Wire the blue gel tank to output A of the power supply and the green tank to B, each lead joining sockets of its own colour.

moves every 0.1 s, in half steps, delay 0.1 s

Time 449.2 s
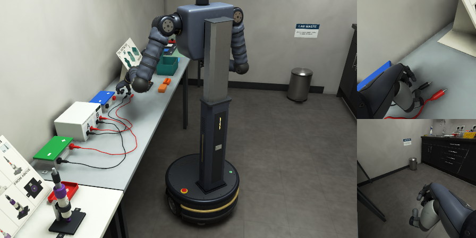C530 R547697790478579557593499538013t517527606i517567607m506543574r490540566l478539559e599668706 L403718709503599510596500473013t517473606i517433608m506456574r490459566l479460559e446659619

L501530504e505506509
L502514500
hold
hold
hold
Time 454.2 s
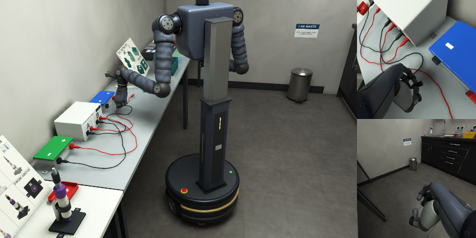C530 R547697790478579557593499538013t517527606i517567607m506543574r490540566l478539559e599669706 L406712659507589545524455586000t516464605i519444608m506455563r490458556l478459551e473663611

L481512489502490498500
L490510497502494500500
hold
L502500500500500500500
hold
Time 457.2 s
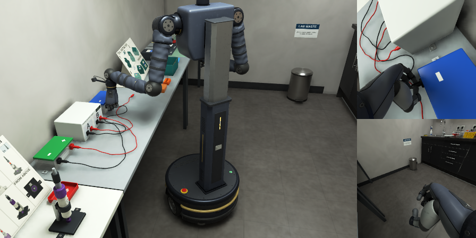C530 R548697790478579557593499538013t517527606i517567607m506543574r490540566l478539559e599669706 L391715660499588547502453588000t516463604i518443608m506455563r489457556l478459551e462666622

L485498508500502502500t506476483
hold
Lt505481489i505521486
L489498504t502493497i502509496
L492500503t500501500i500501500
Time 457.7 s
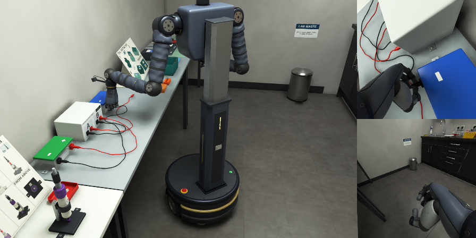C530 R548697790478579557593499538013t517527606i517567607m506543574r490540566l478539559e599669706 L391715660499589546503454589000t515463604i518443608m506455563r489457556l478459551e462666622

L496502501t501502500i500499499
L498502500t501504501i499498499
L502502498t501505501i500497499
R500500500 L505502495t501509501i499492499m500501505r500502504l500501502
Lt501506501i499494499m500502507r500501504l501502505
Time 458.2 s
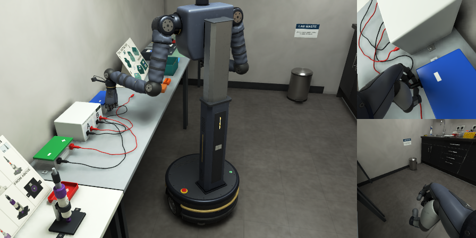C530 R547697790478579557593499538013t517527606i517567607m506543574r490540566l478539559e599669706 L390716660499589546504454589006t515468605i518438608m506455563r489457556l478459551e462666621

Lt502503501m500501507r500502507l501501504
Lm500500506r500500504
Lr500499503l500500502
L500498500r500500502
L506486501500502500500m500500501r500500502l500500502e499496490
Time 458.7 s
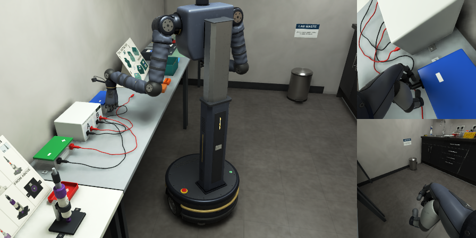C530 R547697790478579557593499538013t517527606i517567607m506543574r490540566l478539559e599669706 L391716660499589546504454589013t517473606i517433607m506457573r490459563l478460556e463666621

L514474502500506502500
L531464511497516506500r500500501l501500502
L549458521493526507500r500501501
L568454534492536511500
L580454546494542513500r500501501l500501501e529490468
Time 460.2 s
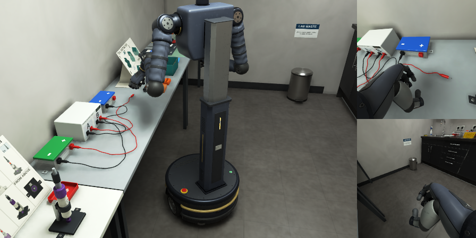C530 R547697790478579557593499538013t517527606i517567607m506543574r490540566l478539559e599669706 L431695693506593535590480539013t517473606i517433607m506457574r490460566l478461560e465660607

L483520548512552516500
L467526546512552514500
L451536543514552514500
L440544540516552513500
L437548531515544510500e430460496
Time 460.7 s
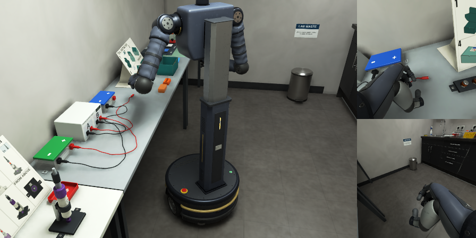C530 R547697790478579557593499538013t517527606i517567607m506543574r490540566l478539559e599668706 L426701706510591540599493491013t517473606i517433607m506457574r490460566l478461560e450653603

L438546521513534508500e443470506
L454540511508520503500
L473530504
L488516502
hold
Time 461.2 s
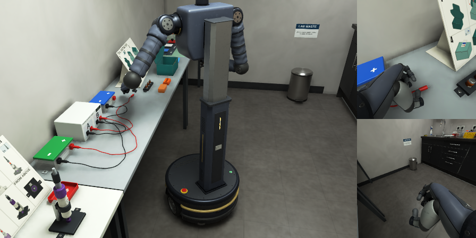C530 R547697790478579557593499538013t517527606i517567607m506543574r490540566l478539559e599669706 L413712711517588544593500464013t517473606i517433607m506457574r490460566l478461560e438647605

hold
hold
hold
L503512508
L508524515
L509538520
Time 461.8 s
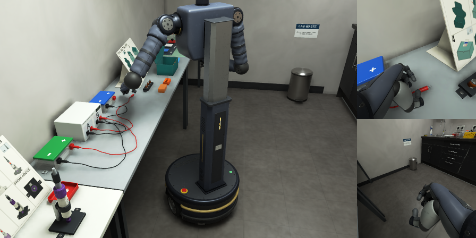C530 R547697790478579557593499538013t517527606i517567607m506543574r490540566l478539559e599669706 L413714712517588544594500465013t517473606i517433607m506457574r490460566l478461560e439648606

L508546517
L504544511
L501530504
L500516500
hold
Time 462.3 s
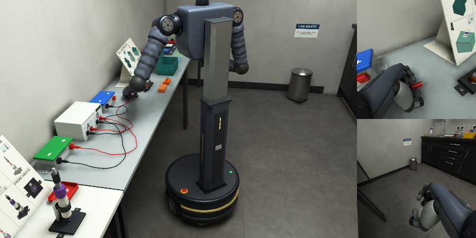C530 R547697790478579557593499538013t517527606i517567607m506543574r490540566l478539559e599669706 L415724716517588544594500465013t517473606i517433607m506457574r490460566l478461560e443655611

hold
Li500501501
Lm500499501
hold
hold
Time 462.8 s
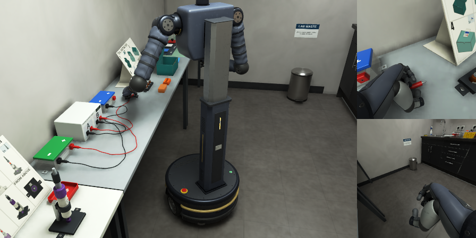C530 R547697790478579557593499538013t517527606i517567607m506543574r490540566l478539559e599669706 L415724716517588544594500465013t518473606i517434608m506457574r490460566l478461560e444655611

Lt499497500i500503500
Lt500495500i501505500
hold
Li501505500
Lt499498500i500505500
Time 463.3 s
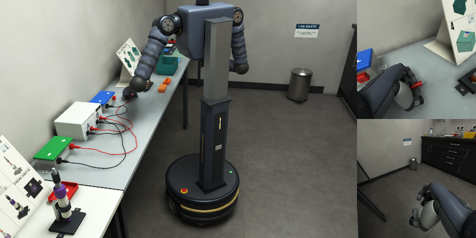C530 R547697790478579557593499538013t517527606i517567607m506543574r490540566l478539559e599669706 L415724716517588544594500465007t518469606i518438608m507456574r490460566l478461560e444655611

Lt499498500
Lt499497500i500504500
Lt500501500i500501500
Lt500499499i500502499m500501498r500500498l501500498
Lt500497498i501504498m500500497r500500497
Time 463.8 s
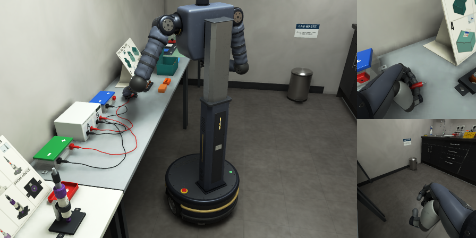C530 R547697790478579557593499538013t517527606i517567607m506543574r490540566l478539559e599669706 L415724716517588544594500465003t518467606i518442608m507456574r490460566l478461560e444655611

Lm500500497r500500497l501499497
Lt500496499i501504499m500500497r500500497
Lm500500497r500500497l501500497
Lm500500497r500500497l500500498
hold
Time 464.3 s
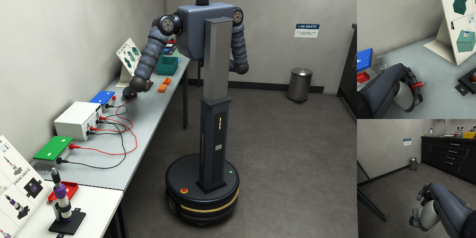C530 R547697790478579557593499538013t517527606i517567607m506543574r490540566l478539559e599669706 L414724716517588544594500465002t518466606i519443607m507456570r490460562l479460556e444655611

Lt500495498i501506497m500500497r500499497l500500498
L500494498500498500500t501487493i502514492m500500497r500499498l500499498
L500482498500496500500t502478486i504521485r500499499
L497466495500490500500t503475484i504522483m500499498r500499499l500499499e499494490
L496460489498482500500t503479487i503518487m500499497r500499498l500499498e508496489
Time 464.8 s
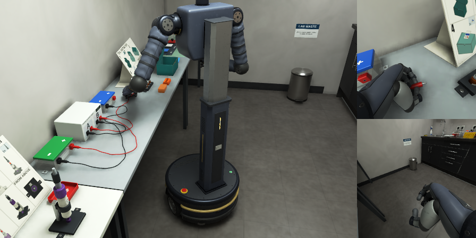C530 R547697790478579557593499538013t517527606i517567607m506543574r490540566l478539559e599669706 L414722716516588544594500467000t517465606i519444607m507456565r490459558l478460553e444655611

L492456487498474500500t503484491i503515491r500499497e522506491
L492458487500468500500t502488494i502511494m500499497l500499498e533514497
L490462484500464502500t502487493i502512493m500499499r500499499
L490468486498464502500t502484491i503514491r499498499
L490474488498464500500t503481488i503517488m500500501r499499500
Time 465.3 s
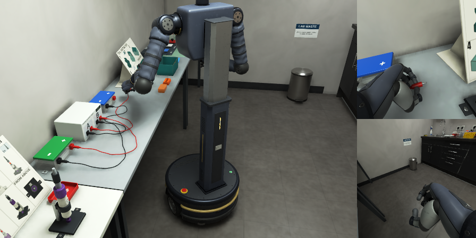C530 R547697790478579557593499538013t517527606i517567607m506543574r490540566l478539559e599669706 L412711712503589546600500494001t518465606i520444607m507454562r490458555l478458550e450656609

L489480490498462500500
L491484491498462500500t503484491i503515491
L493488491500462500500i503514491e533524533
L495490491500464500500t502488493i502511493
L495492491498464500500i502511494
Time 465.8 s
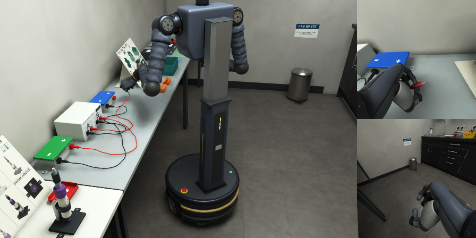C530 R547697790478579557593499538013t517527606i517567607m506543574r490540566l478539559e599669706 L409706709486589543595499531001t518465606i520444607m507454562r490457555l478458550e462664618

L494496489498464500500
L494498489498462500500i497511493
L496500487498462500500
L496502485498464500500e507510535
L497504481498464500500t503488494i502510494e488504525
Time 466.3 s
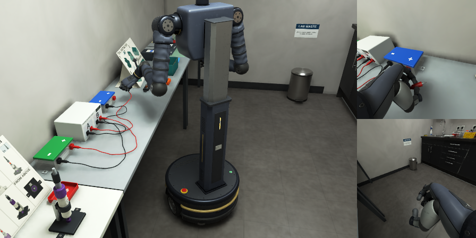C530 R547697790478579557593499538013t517527606i517567607m506543574r490540566l478539559e599669706 L407706705475590536581499559001t518465606i519444607m507454562r490457555l478458550e469669627

L495504479498462500500e492504525
L496508475498462500500e496504526
L496510473498464498500e491502519
L494510469500464498500e495504518
L493512465498462500500e507504519
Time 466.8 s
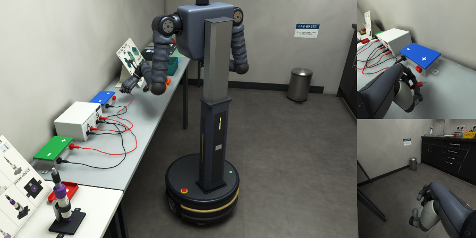C530 R547697790478579557593499538013t517527606i517567607m506543574r490540566l478539559e599669706 L405707699465590525557500582001t518465606i519444607m507454562r490457555l478458550e467670633

L494518461498462500500
L492520460500464498500
L491522464500468498500
L490522470498472500500
L491520480498480500500
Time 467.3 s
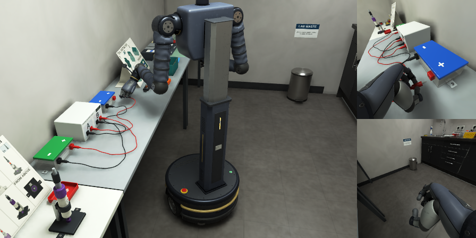C530 R547697790478579557593499538013t517527606i517567607m506543574r490540566l478539559e599668706 L403713687459591511525500597001t519465606i519444607m507454562r490457555l478458550e471671639

L491516491500488500500
L496510497500494500500
hold
hold
L496500499499500496500
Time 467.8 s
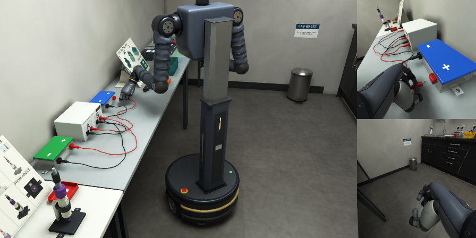C530 R547697790478579557593499538013t517527606i517567607m506543574r490540566l478539559e599668706 L402715686459591508519500598001t519465606i519444607m507454562r490457555l478458550e471671641

L492500501499500490500
L488498502498500488500
L488498502498498490500
L488500500499498494500
L488500502
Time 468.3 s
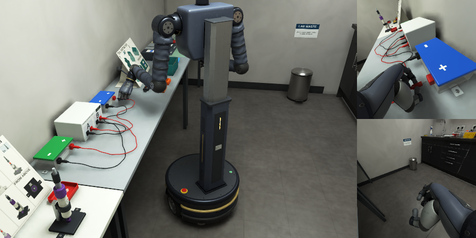C530 R547697790478579557593499538013t517527606i517567607m506543574r490540566l478539559e599668706 L399715686466594506518500598001t519465606i519444607m507454562r490457555l478458550e468671643

L488500502
L488500502
hold
L494498501t503485492i503513492
Lt503483490i504516490m500501500
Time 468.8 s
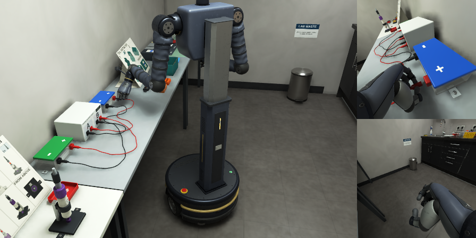C530 R547697790478579557593499538013t517527606i517567607m506543574r490540566l478539559e599668706 L398716687467594506518500598001t518465606i519444607m507454562r490457555l478458550e466670645

Lt503480488i504518488
L494500501t504477485i505521485
L492500503t504475482i506523482
L487500504
L483500506t504475483
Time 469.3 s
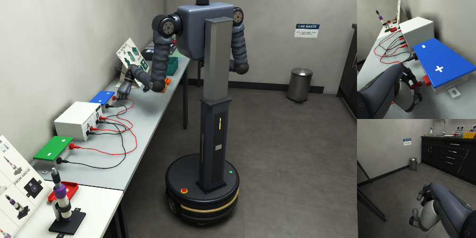C530 R547697790478579557593499538013t517527606i517567607m506543574r490540566l478539559e599668706 L397716687467594506518500598000t518465605i519444607m507455562r490457555l478458550e466670645

L485500506
L483498508
L480498509
L478498511
L476498511
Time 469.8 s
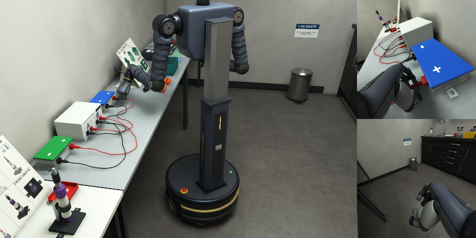C530 R548697790478579557593499538013t517527606i517567607m506543574r490540566l478539559e599668706 L396716688467594506518500598000t518464605i519443607m507455562r490457555l478458550e464670647

hold
L482498510
hold
hold
L487498506t503481489i505519487e488498496
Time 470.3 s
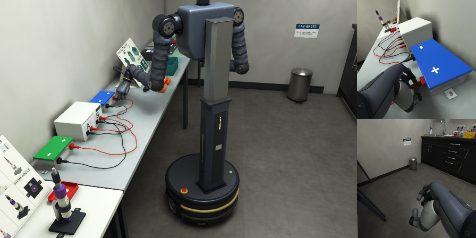C530 R548697790478579557593499538013t517527606i517567607m506543574r490540566l478539559e599668706 L395716688467594506518500598000t517464605i518443607m507455562r490457555l478458550e464670647

L492498503t501493497i502508497
L494500501t500501500i500500501
L496500499500502500500t501502500i500499500
L498502500t500503500i499498499
L500502498t500504500i499497499
